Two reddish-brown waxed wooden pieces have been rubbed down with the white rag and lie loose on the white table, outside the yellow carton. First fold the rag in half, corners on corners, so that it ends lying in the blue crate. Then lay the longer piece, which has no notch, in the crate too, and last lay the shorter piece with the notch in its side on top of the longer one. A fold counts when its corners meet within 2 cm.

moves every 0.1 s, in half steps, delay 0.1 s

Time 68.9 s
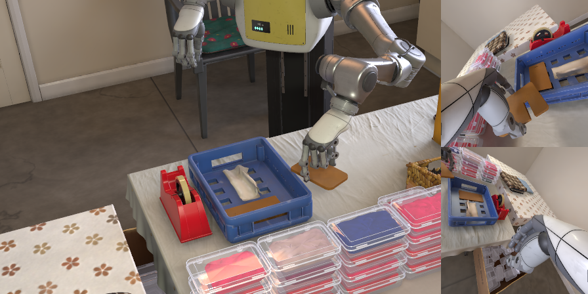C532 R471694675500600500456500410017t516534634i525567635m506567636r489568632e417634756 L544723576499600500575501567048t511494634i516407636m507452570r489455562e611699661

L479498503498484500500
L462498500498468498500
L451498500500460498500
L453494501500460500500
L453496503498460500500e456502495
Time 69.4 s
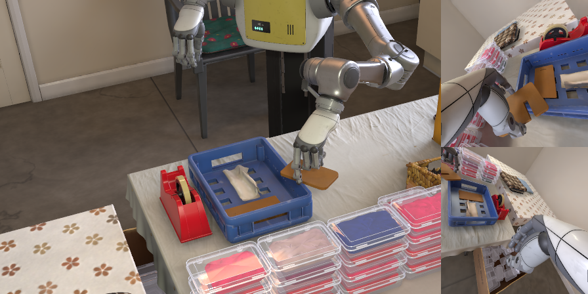C532 R471694675500600500456500410017t516534634i525567635m506567636r489568632e416634756 L535723575499600500555501583048t511494634i516407636m507452570r489455562e604701660

L453498501498460500500e448498494
L451496500498460500500
L451498500500460500500
L453498501500460500500
L456498499498460498500
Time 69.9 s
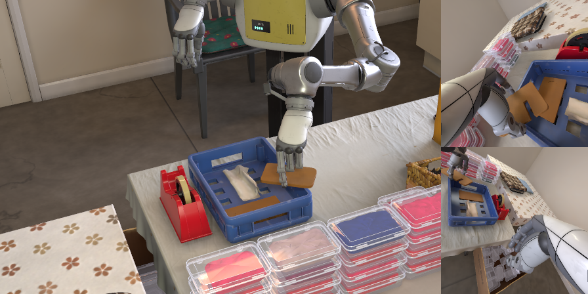C532 R471694675500600500456500410017t516534634i525567635m506567636r489568632e416634756 L523723574499600499522501598048t511494634i516407636m507452570r489455562e590700659

L453496501498460498500
L453498501498460498500
L455498501498460500500
L457498501500460500500
L465500501500462498500
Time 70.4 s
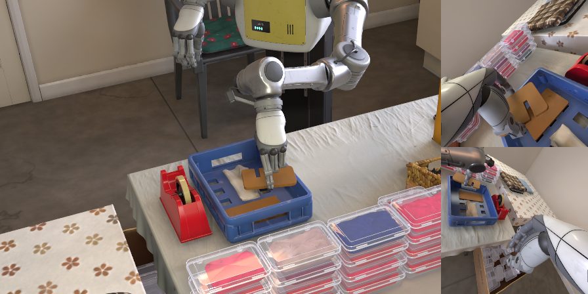C532 R471694675500600500456500410017t516534634i525567635m506567636r489568632e416634756 L512723573499600499485501599048t511494634i516407636m507452570r489455562e570696661

L473506502498464498500
L475518502498474500500
L477532502500486500500
L486548502
L493562503
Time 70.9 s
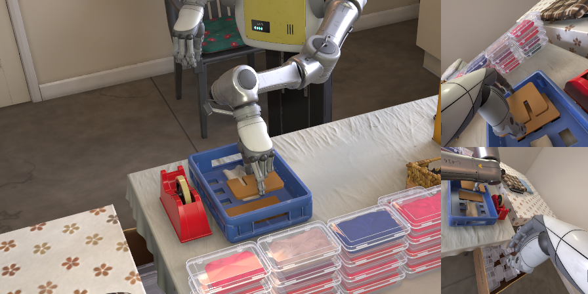C532 R470694676500600500456500410017t516534634i525567635m506567636r489568632e416634756 L505731573500600499466501594048t511494634i516407636m507452570r489455562e554694665

L501564504
L501554504
L503540505
L501526504
L503518505
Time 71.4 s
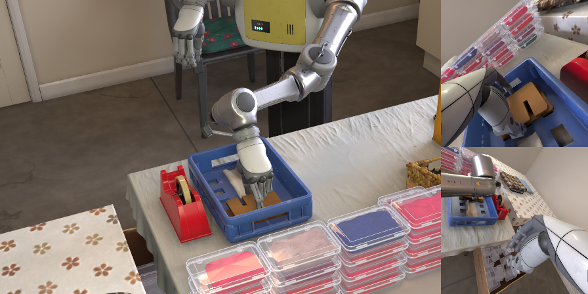C532 R470694675500600500456500410017t516534634i525567635m506567636r489568632e416634756 L505743573500600499467501594048t511494634i516407636m507452570r489455562e553701667

L503514505
L503508505
hold
hold
hold
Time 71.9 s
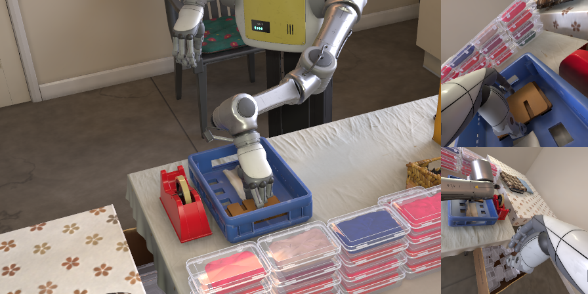C532 R470694675500600500456500410017t516534634i525567635m506567636r489568632e416634756 L505745573500600499466501594048t511494634i516407636m507452570r489455562e554703667

hold
hold
hold
L503496505
hold
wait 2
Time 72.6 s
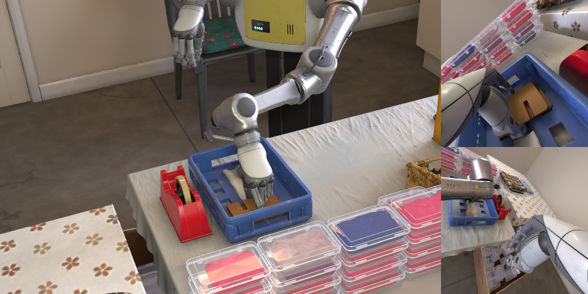C532 R470694675500600500456500410017t516534634i525567635m506567636r489568632e416634756 L505745573500600499467501594049t511494634i516407636m507452570r489455562e554703667

L503498505t500496500i500503500
Lt500501500i500501500
Li500499500
hold
Lt500501500i500499500
Li500498500
Lt499505500i500495500
Lt499504500i500494500m500501505r500501504
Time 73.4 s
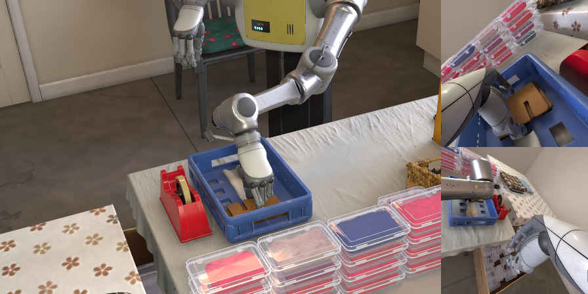C532 R470694675500600500456500410017t516534634i525567635m506567636r489568632e416634756 L505745573500600499466501594053t511497634i516403636m507452570r489455562e554703667

Lt499502500m500500506r500501506
Lm500500506r500501506
L501486504m500501505r500501505
L501466504m500501504e494478497
L504444503e495466495
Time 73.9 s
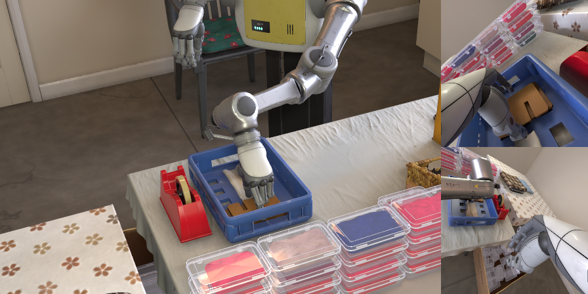C532 R470694675500600500456500410017t516534634i525567635m506567636r489568632e416634756 L505741573500600499466501594057t510499634i516399636m507453579r489457571e555701666

L504430503r500500501e492460497
L503424509
L502422512
L506422523
L508420540
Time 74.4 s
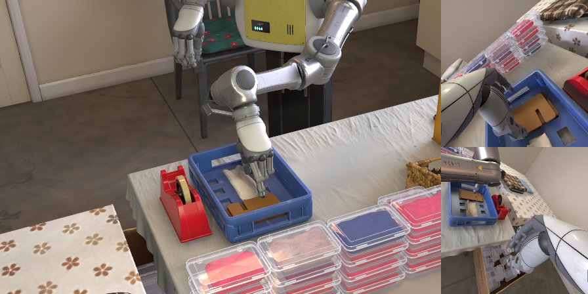C532 R470694675500600500456500410017t516534634i525567635m506567636r489568632e416634756 L505723575500600499467501594057t510499634i516399636m507453580r489456571e557693664

L514422553
L515424561
L513434561
L510446550502500498500e515486494
L507464533e506488499
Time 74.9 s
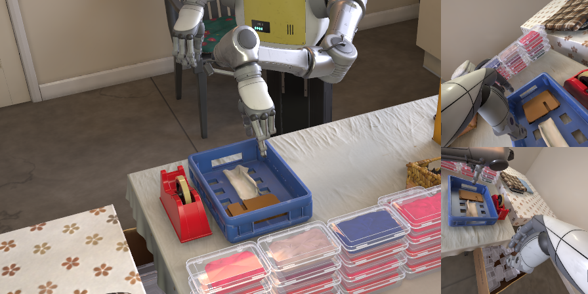C532 R471694676500600500456500410017t516534634i525567635m506567636r489568632e416634756 L508705589500600498467502594057t510499634i516399636m507453580r489456571e566692661

L503482517e502488500
L501496506e494494501
hold
hold
hold
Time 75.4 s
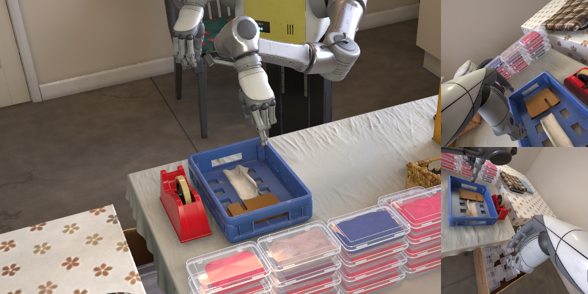C532 R471694675500600500456500410017t516534634i525567635m506567636r489568632e416634756 L508703590501600499467501594057t510499634i516399636m507453580r489456571e567690660

hold
L500498502
hold
L500498502
hold
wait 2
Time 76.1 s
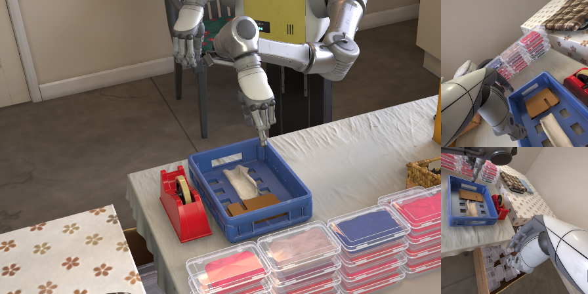C532 R471694675500600500456500410017t516534634i525567635m506567636r489568632e416634756 L508703590501600499467501594057t510499634i516399636m507453580r489456571e567690661

hold
hold
hold
hold
hold
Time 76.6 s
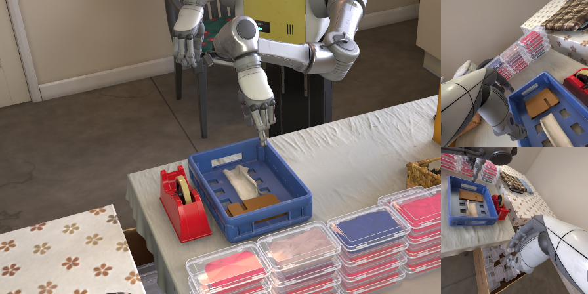C532 R471694675500600500456500410017t516534634i525567635m506567636r489568632e416634756 L508703590501600499467501594057t510499634i516399636m507453580r489456571e567690661

done
